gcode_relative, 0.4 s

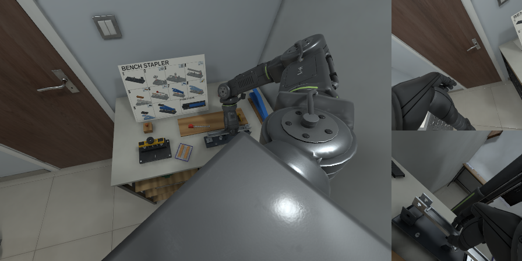R 273 -442 81, 0 0 -100, -87 50 0, 14, tips 12 25 104, 19 52 105, 5 52 105, -9 36 47, -18 35 42. L 462 338 447, 0 0 -100, -100 0 0, 81, tips 13 10 103, 18 -89 104, 3 -90 105, -11 -90 102, -24 -88 86. Base. Camera 103 -47 720, 38 -36 -85, -68 -73 0

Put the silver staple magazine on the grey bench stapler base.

T1 G91 G1 X-1.1 Y-0.1 Z-11.9 A-1.9 B-4.8 C1.1 S0.3
